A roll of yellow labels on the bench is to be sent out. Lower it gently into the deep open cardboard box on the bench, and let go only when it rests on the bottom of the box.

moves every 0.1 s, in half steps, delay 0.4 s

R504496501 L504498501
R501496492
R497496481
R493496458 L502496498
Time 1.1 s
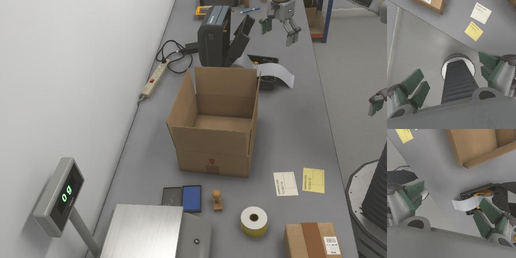C544 R560675544500600500438500579112e623655612 L618677424501600500438500578112e704632374

R485498434500500502500
R482498421497500504500
R483498424497498504500e445524445 Le495500503
R487496428497498506500e451516446
R482496420497498508500e448514440
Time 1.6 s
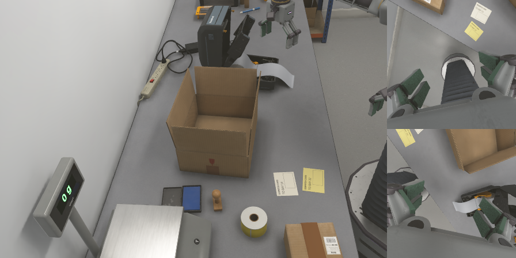C544 R558675538500600500438500579112e619657609 L618677424501600500438500578112e704633374

R479500405495498507500
R476500396495498507500
R476502394495498507500e455502425
R476502396495498507500e463486432
R476502398492498509500e466486429
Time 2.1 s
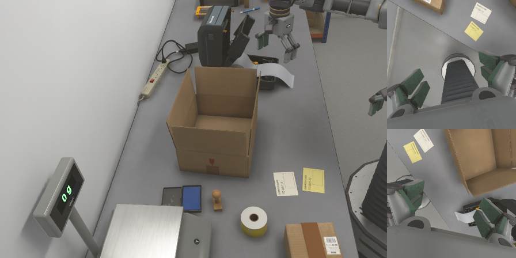C544 R552676516497600497437500578112e604664593 L618677424501600500438501578112e704632374

R476504398492498509500e469496423
R476508396493498507500e472502418
R474512396493498507500
R476514398494498509500
R476516398494498509500
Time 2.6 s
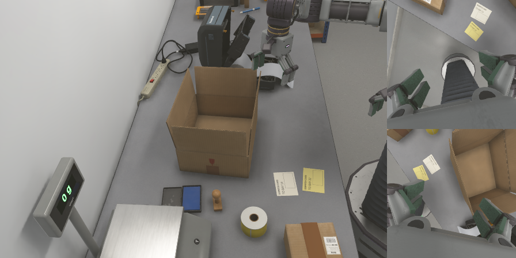C544 R544677488491599492436500577112e593663573 L618677424501600500438500578112e704632374

R475518400492498509500
R475524402492498509500
R475528400492498509500
R477534404492498509500
R477540404494498509500
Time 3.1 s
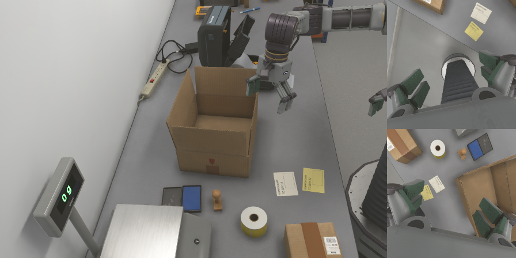C544 R536682459486598488435500576112e587663551 L618677424501600500438501578112e704632374

R478548411495498507500
R481556415493498507500
R481566423492498509500
R482572430492498509500
R484580440492498509500
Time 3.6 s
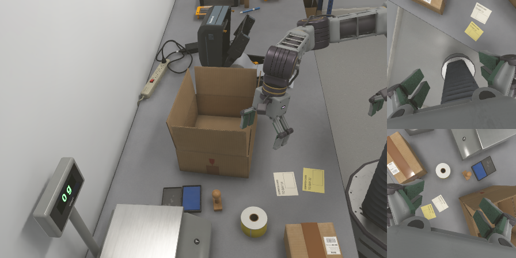C544 R529692433481597483433500574112e587664529 L618677424501600500438501578112e704632374

R487590451492498509500
R491598462
R493600472495500505500
R495598483
R497590491
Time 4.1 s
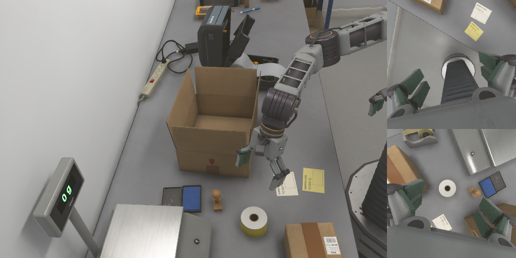C544 R524712413475594477432500573112e592669511 L618677424501600500438500578112e704632374

R500566498
R502542502
R503520505
R503504505
hold
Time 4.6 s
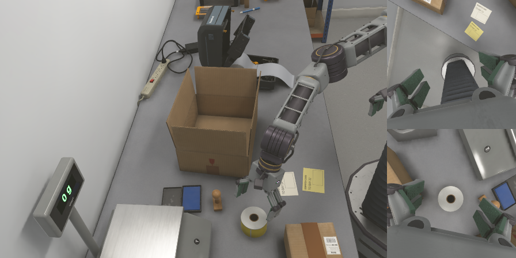C544 R522738406473593475431500573112e596678503 L618677424501600500438500578112e704632374

R504498503
hold
hold
R504494503
R506492503
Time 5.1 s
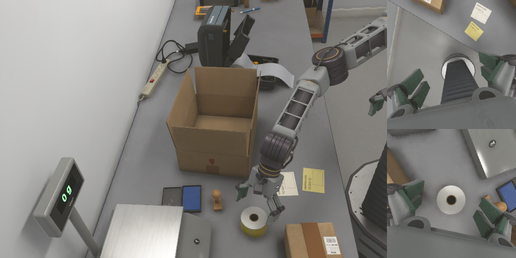C544 R521742407473593475432500573112e597681502 L618677424501600500438500578112e704632374

R508492503
hold
hold
hold
R500502502
R497510506
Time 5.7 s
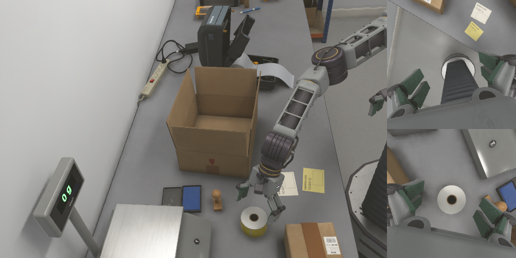C544 R522742407473593475432500573112e597681503 L618677424501600500438500578112e704632374

R497524508
R497538506
R499552504
R502556500
R504554501
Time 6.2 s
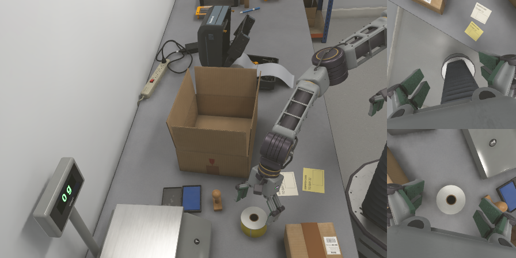C544 R521743407473593475432500573112e597681503 L618677424501600500438500578112e704632374

R506546503
R505530505
R504514503
R506504503
hold
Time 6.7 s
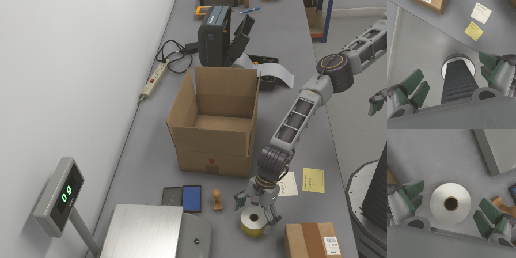C544 R520758407473593475432500573112e601686497 L618677424501600500438500578112e704632374

hold
R505494505500500500460
R505494505500500500460
R508494503500500502460
R508494503500500502460
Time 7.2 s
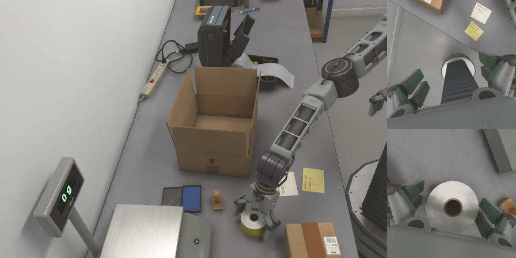C544 R520763407473593475432500573112e604687494 L618677424501600500438500578112e704632374

R507494505500500500490
R505494505500500500490
R506494503500500500490
hold
hold
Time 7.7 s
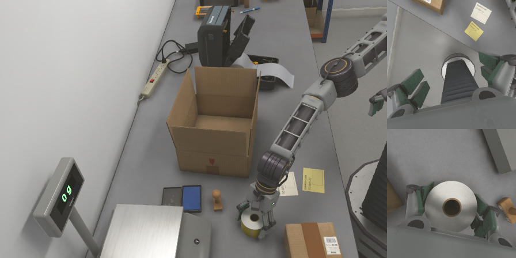C544 R520763407472593475432499573083e603687495 L618677424501600500438500578112e704632374

hold
hold
hold
hold
R507494507
R509494508
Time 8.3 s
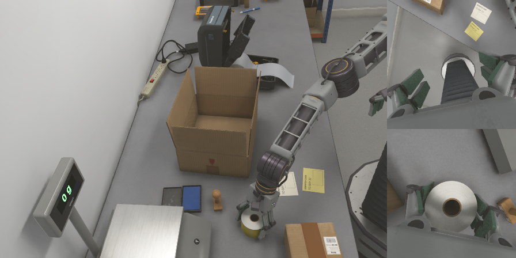C544 R520763407473593475432499573083e604687494 L618677424501600500438500578112e704632374

R509492508
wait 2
R506480503
R506464503
R505438505
R507414505
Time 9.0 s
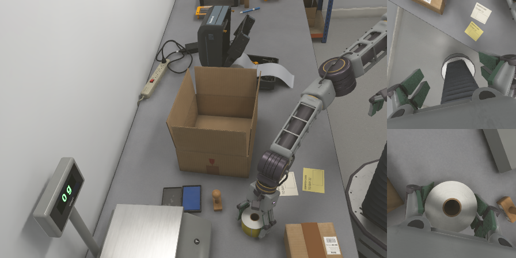C544 R520763408473593475432500573083e602688496 L618677424501600500438500578112e704632374

R505396505e485472514
R506388503
R503384505500502500500
R503384509500504500500
R499386516500512500500
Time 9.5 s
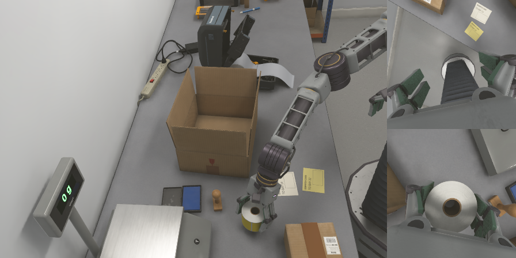C544 R520752408472593475432499573083e598684502 L618677424501600500438500578112e704632374

R497386526500518500500
R493394539500522500500
R489400551500524500500
R484412566500524498500
R480420578500524498500
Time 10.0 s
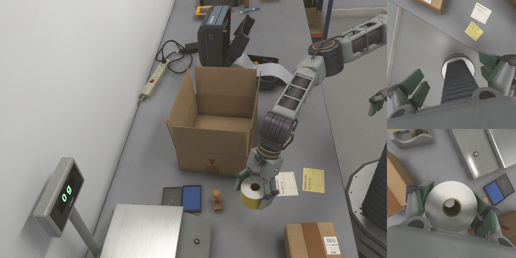C544 R520722410471593476435500576083e594674507 L618677424501600500438500578112e704632374

R476434589500524500500
R473448595500524500500
R472460601500524500500
R471468603500524498500
R471478604500526498500
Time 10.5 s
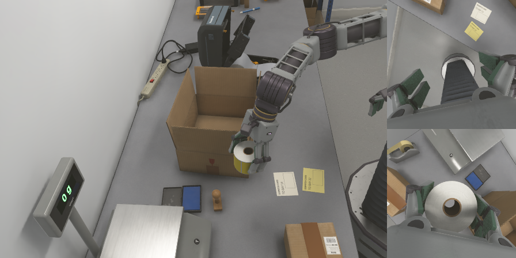C544 R516698425467593482453500588083e589664517 L618677424501600500438500578112e704632374

R471486606500526500500e495510550
R471492604502524500500e500510547
R471496603502524500500
R471494604500524500500
R473494605500524500500
